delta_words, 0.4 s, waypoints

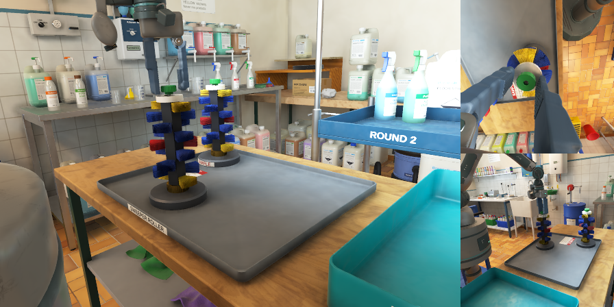R -153 42 670, 0 100 1, -95 1 -32, 42. Camera 303, -1 28 96, 100 4 0

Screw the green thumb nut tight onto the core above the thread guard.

R right 12 near 12 ccw 51 tipright 1
